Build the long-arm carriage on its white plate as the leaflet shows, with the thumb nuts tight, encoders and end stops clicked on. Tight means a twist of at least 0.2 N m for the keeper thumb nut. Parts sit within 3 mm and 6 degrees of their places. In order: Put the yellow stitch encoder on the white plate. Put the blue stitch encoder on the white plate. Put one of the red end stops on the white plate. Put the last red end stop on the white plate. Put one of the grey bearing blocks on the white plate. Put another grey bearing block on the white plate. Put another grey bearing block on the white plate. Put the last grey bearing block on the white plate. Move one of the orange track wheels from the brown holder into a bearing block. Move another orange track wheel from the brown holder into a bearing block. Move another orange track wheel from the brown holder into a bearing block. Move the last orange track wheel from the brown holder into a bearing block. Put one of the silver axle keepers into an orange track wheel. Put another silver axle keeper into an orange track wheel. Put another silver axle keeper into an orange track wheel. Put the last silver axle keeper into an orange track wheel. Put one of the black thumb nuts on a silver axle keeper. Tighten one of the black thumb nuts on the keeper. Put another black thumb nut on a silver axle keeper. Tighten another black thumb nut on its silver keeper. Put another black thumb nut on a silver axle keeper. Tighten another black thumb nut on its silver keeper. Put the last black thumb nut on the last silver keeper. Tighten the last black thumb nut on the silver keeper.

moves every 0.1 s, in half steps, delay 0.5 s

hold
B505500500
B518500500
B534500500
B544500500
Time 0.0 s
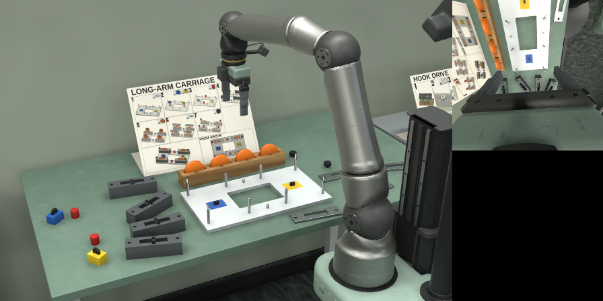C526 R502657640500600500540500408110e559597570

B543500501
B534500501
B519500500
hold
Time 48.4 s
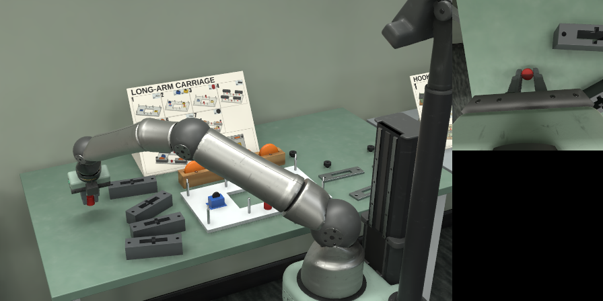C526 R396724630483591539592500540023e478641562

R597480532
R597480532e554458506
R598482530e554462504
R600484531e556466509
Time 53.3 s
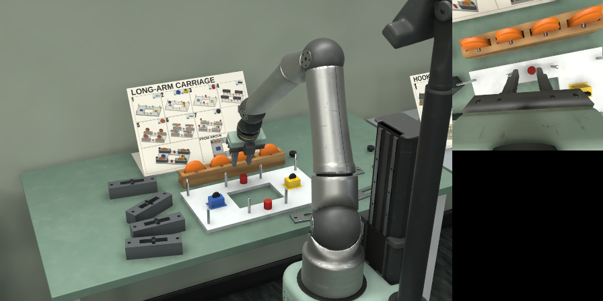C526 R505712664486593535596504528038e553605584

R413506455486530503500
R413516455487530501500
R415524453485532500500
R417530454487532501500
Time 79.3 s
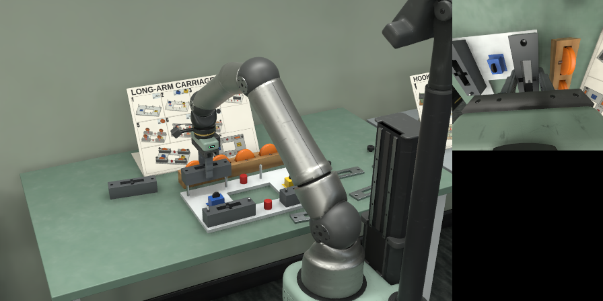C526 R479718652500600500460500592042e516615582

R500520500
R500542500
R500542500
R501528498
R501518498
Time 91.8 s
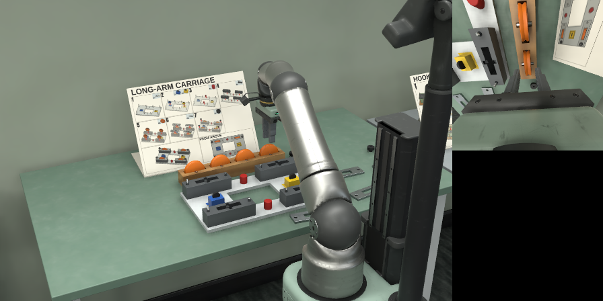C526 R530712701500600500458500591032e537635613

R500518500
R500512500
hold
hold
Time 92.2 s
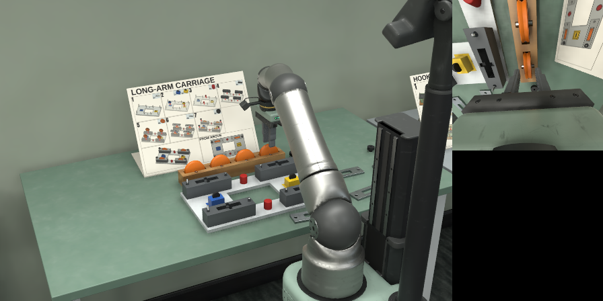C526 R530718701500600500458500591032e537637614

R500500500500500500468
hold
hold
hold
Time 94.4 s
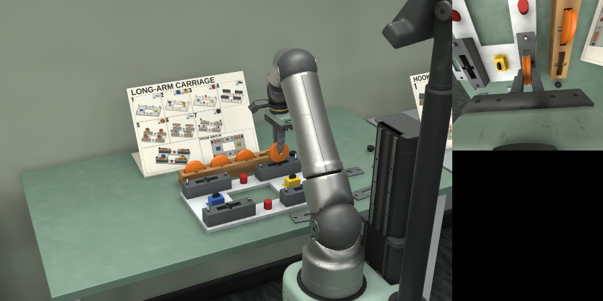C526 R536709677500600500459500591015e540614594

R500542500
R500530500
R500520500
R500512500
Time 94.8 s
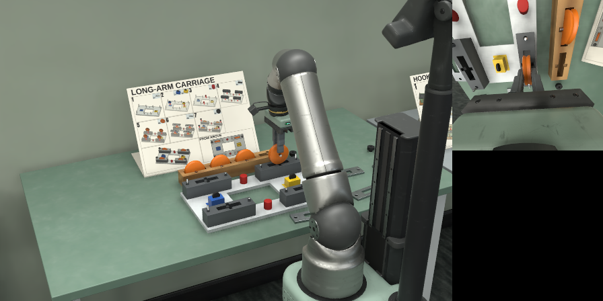C526 R536712677500600500459500591015e539615595

hold
hold
R500504500500500500515
R500504500500500500513
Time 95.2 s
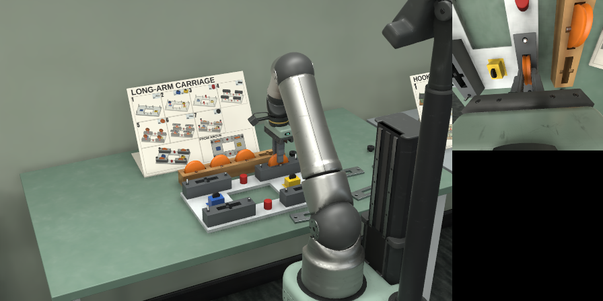C526 R536720677500600500459500591015e538618598

hold
hold
R497480501
R495448502
R475434514
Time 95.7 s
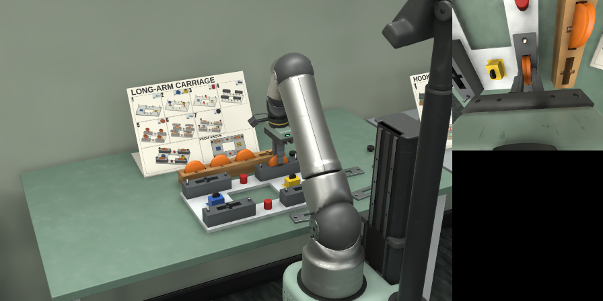C526 R536721677500600500459500591023e538618598

R442448533
R418472545500498500504
R412488549
R420506546
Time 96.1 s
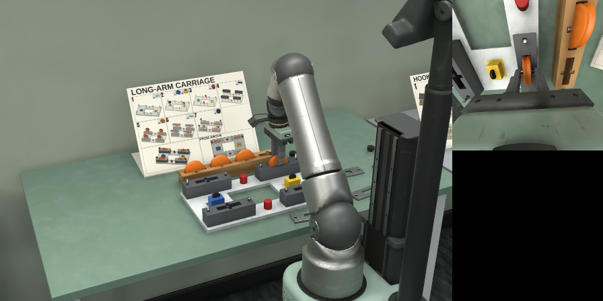C526 R536720678500600500459500591028e538618598

R434528536
R457528522500500500500
R481514510
hold
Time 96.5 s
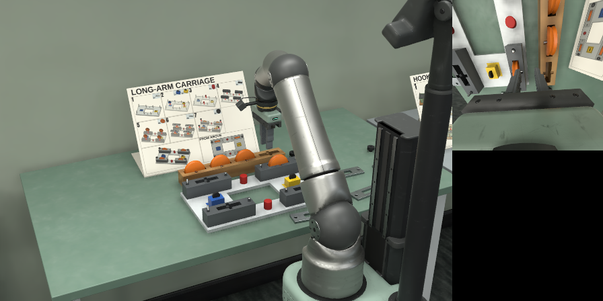C526 R524708684500600500458500591031e534620599

hold
hold
hold
R500526500
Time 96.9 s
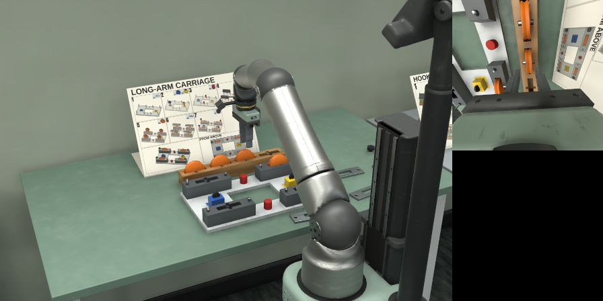C526 R510712692500600500458500591032e527630606

R501548498e503512510
R501544498e503510510
R503528499500502500500
R500518500
R500510500
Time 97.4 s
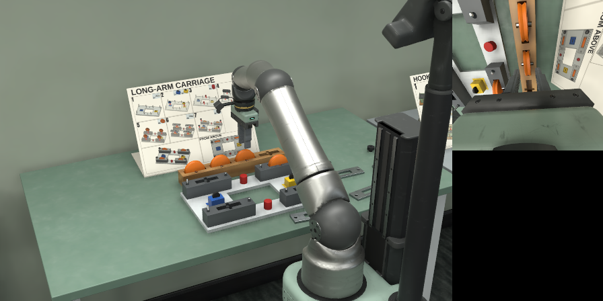C526 R510712692500600500458500591032e527631606

hold
R500502500
R500500500500500500468
hold
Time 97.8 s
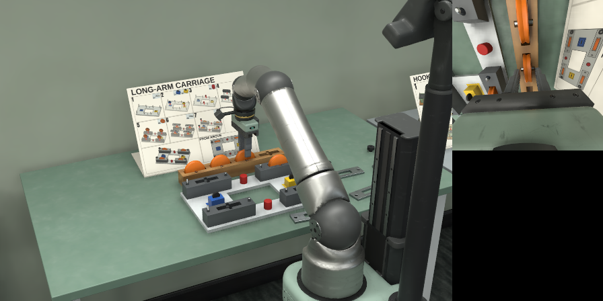C526 R510721692500600500459500591032e527633608

hold
hold
R500500500
hold
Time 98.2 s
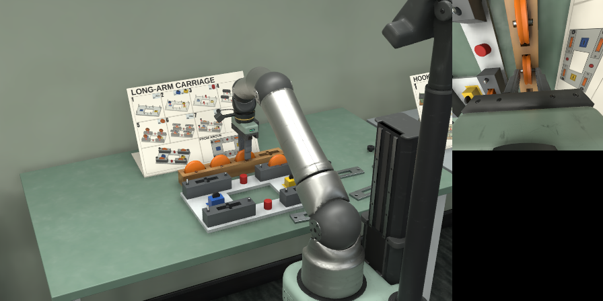C526 R510722692500600500459500591032e527633608

hold
R500466500
R501432496
R512418485
R527424470
R545440447
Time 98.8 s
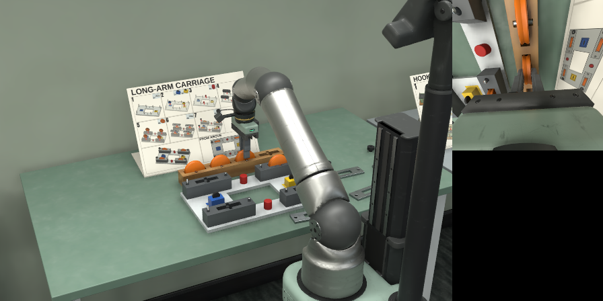C526 R510722692500600500459500591015e527633608

R556460430
R561478423
R563488422
R566496421
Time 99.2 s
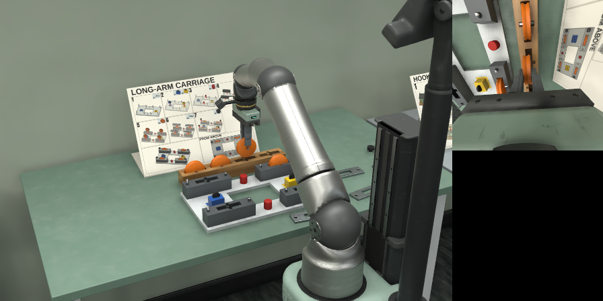C526 R512708689500600500459500591015e528628604

R567502419e541454441
R567508419e542460443
R566512421
R563518422
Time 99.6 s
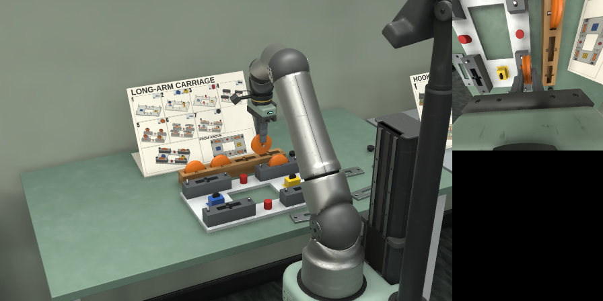C526 R524701674500600501459499591015e534613591

R562524426
R553528437
R538530453
R520518476
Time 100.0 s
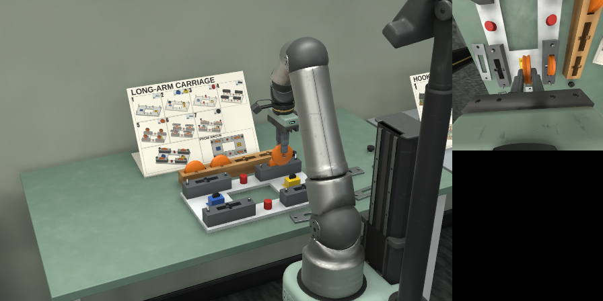C526 R539702656500600501459499591015e543602577

R507506492
hold
hold
hold
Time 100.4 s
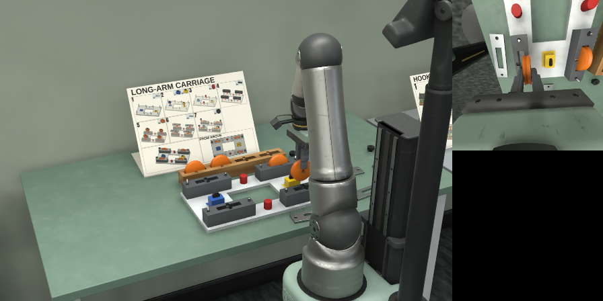C526 R552708641500600500459500591015e549597567

hold
R498506499
R498516499
R500532500
R500544500
R500542500
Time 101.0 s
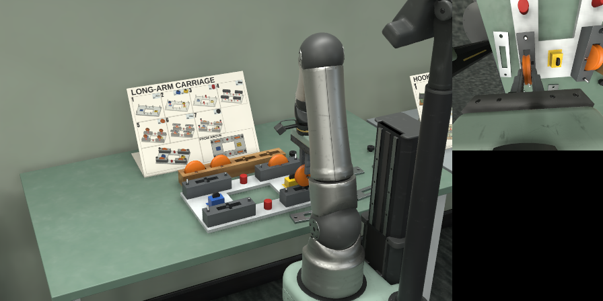C526 R554709639500600500459500591015e550597566

R500530500
R500518500
R500510500
R500506500
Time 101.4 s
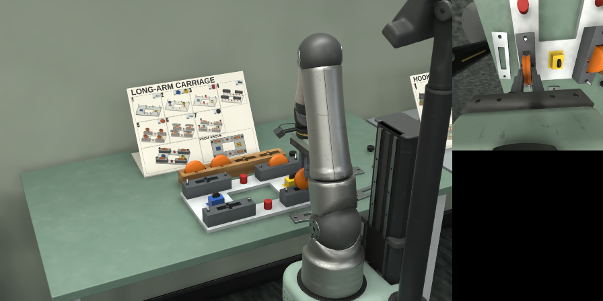C526 R553713638500600500459500591015e549598568

hold
hold
R500504500500500500515
R500504500500500500513
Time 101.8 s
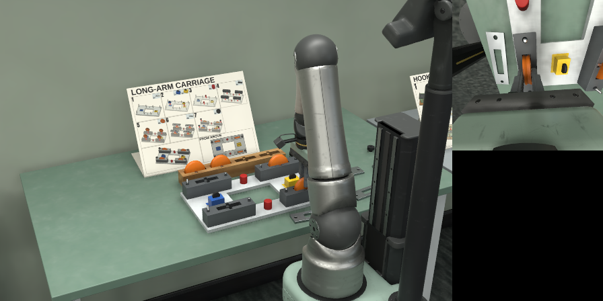C526 R553720639500600500459500591015e548600573

hold
hold
R497482501
R494450504
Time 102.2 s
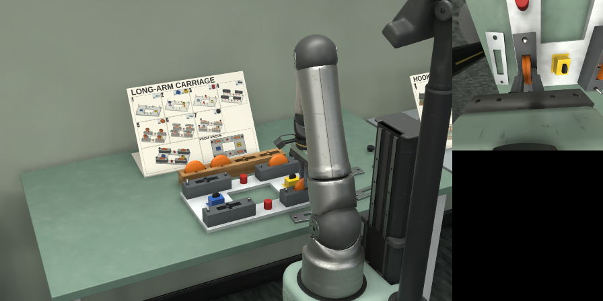C526 R553721639500600500459500591015e548600573

R476434516
R447446537
R423464553500500500504e480512518
R415478557e474518533
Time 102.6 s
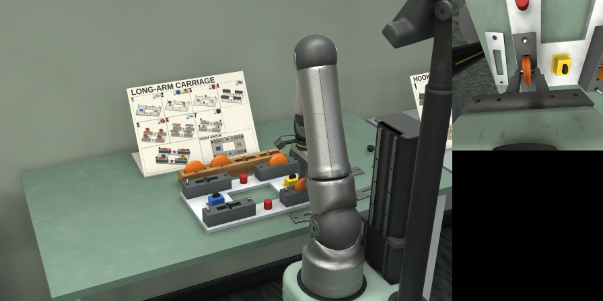C526 R553721639500600500459500591028e548600573

R417488557
R412494560
R412498560
R414500560
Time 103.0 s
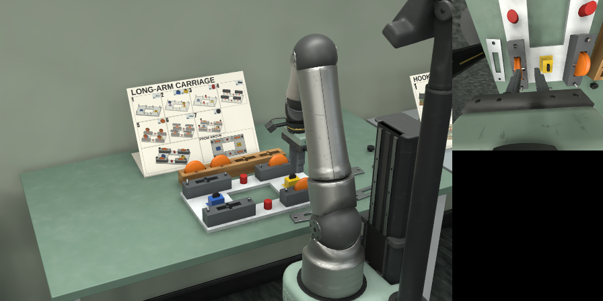C526 R545709644500600500459500591028e547598569

R414504559
R414506559
R414510559
R414516559
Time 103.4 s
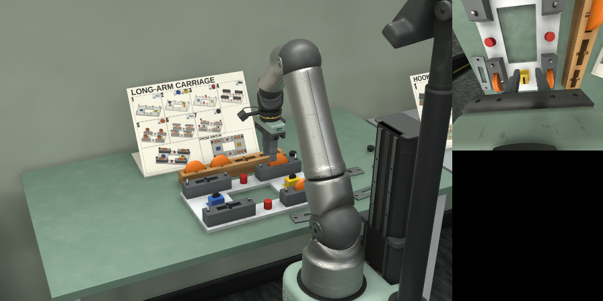C526 R525706657500600500459500591032e539603577

R423522553
R437526544
R459522527e486540531
R483512510
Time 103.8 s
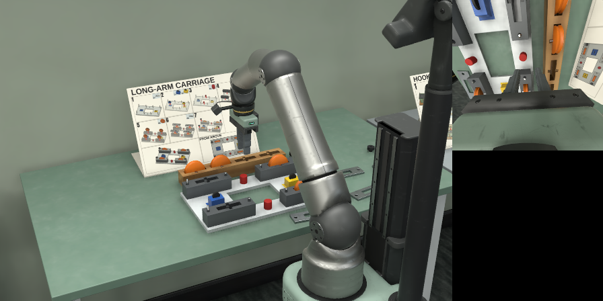C526 R506707671500600500459500591032e529613588

R499502502
R500498500500500500500
hold
R502500501
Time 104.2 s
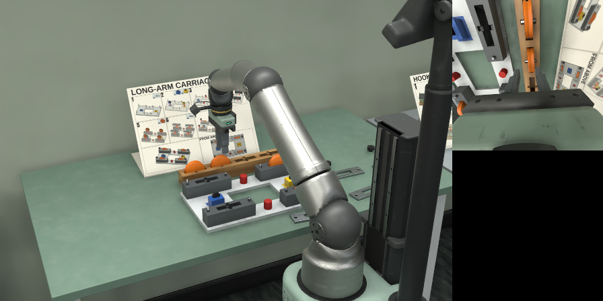C526 R490712681500600500459500591032e520626599

R502514501
R500538500
R500546500
R500536500
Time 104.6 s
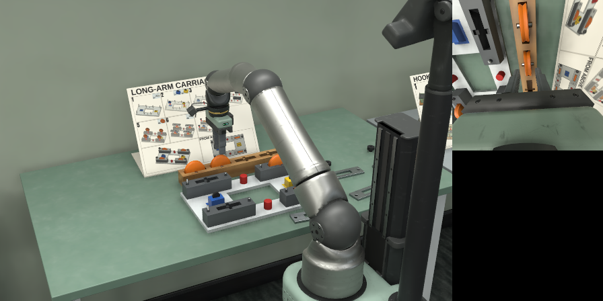C526 R489712682500600500459500591032e519629600

R500522500
R498514499
hold
R500502500
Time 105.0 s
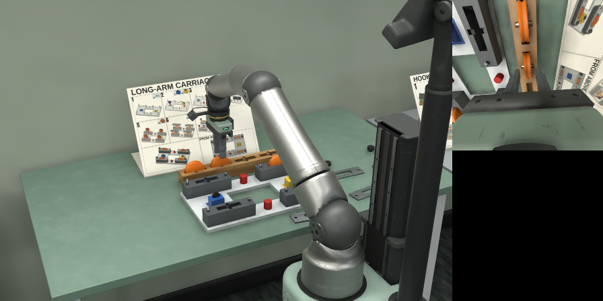C526 R489718682500600500459500591032e519630601

R502500501500500500468
hold
hold
hold
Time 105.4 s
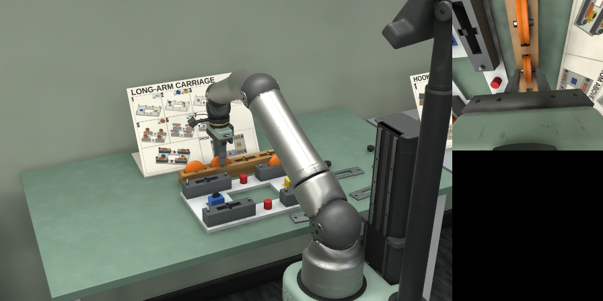C526 R489722682500600500459500591032e518632602

hold
hold
R500468500
R499436497
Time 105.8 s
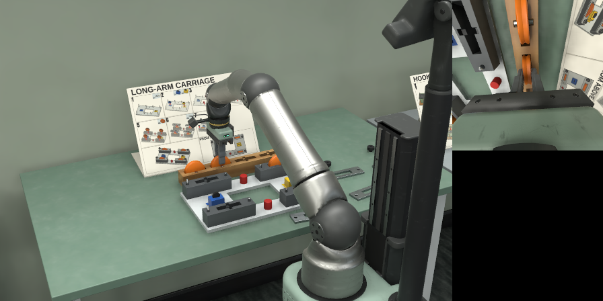C526 R489722682500600500459500591015e518632602

R493420484
R487426467
R479446440
R474470419
R469492410
R470508413
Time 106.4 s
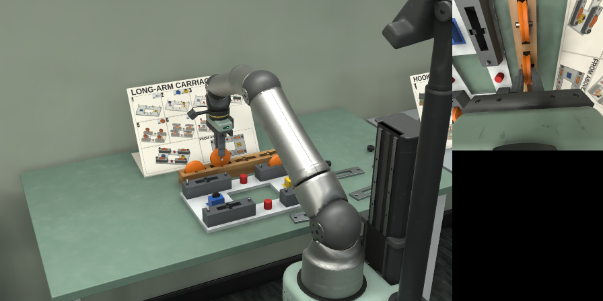C526 R489713681500600500459500591015e519629601

R475526428
R482534448
R491522473
hold
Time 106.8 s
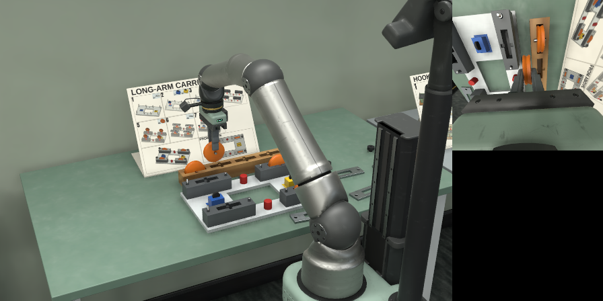C526 R484703667500600500459500591015e519619590

R502500501
hold
hold
hold
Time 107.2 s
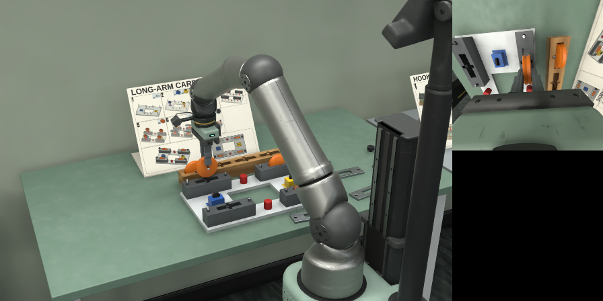C526 R479709652500600500459500591015e518613580

R500506500
R498516499
R498534499e499508514
R500546500
R499540502
R500530500
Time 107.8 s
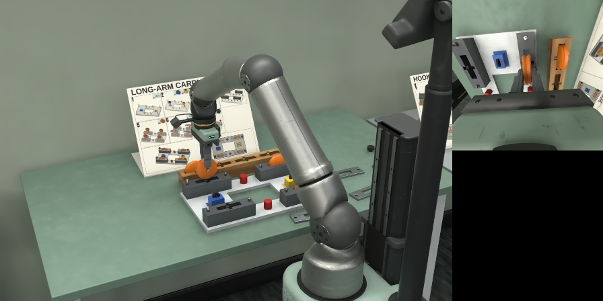C526 R479709652500600500459500591015e518613580

R500520500
R500510500
R500504500
hold
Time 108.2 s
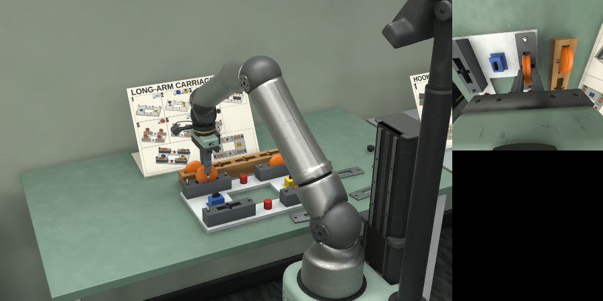C526 R479716652500600500459500591015e517614582

hold
R500504500500500500514
R500504500500500500513
hold
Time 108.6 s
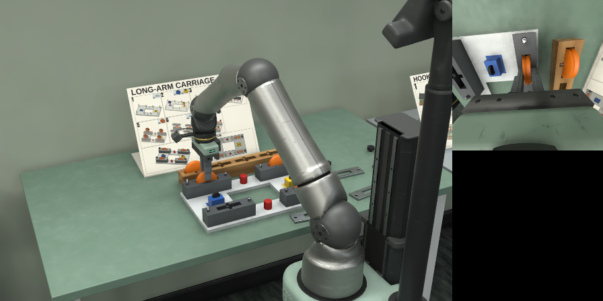C526 R479721652500600500459500591015e516616584

hold
R500484500
R500456500
R492444514
R479450541
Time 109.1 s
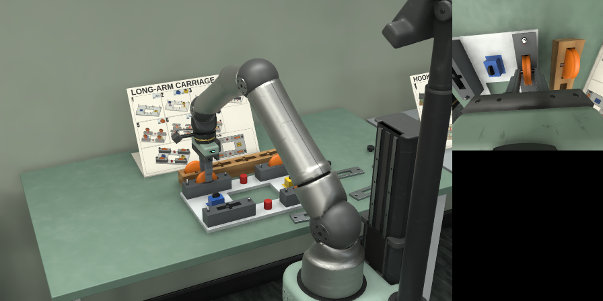C526 R479721652500600500459500591028e516616584

R468468565500500500504
R464486574
R466504568
R474522554
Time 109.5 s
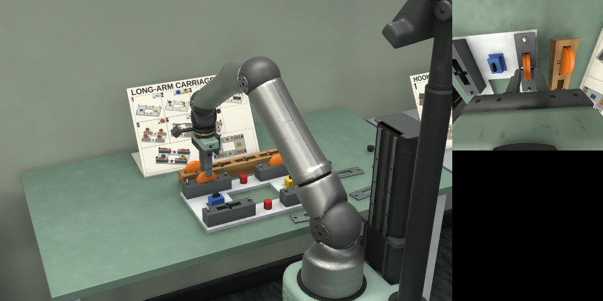C526 R479715653500600500459500591028e517615582

R483522532
R492512514
hold
hold
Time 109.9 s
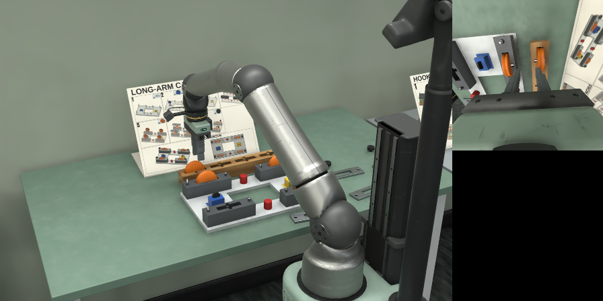C526 R472709667500600500459500591032e513622589

R500526500
R500548500
R498544499
R501528498
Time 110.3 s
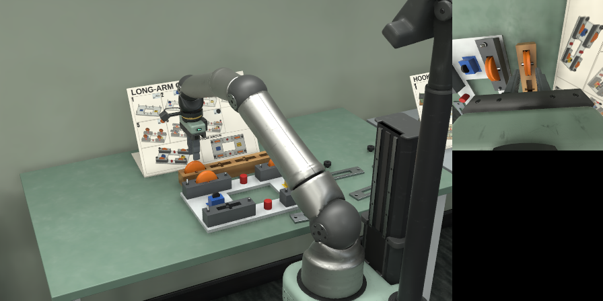C526 R469712673500600500459500591032e510630596

R501518498
R500510500
hold
hold
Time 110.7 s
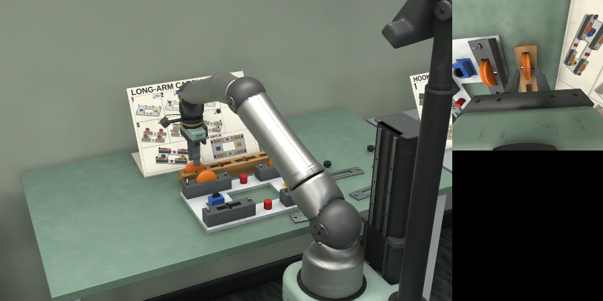C526 R469719673500600500459500591032e509632597

R500500500500500500468
hold
hold
hold
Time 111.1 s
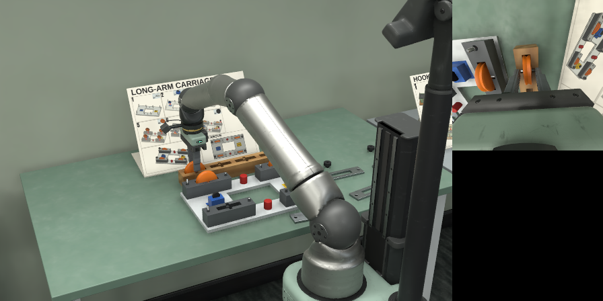C526 R469722673500600500459500591032e508633597

hold
hold
R500466500
R501432498
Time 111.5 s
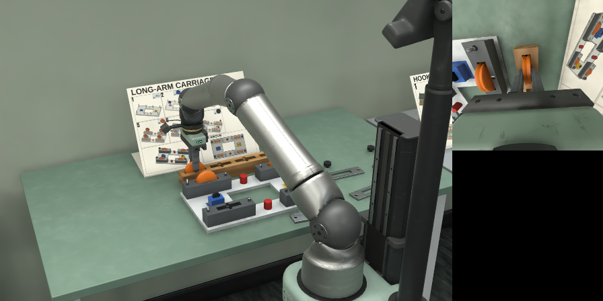C526 R469722673500600500459500591015e508633597

R508416484
R515422467e526448467
R527436442
R537456422
R540470410
R541482409
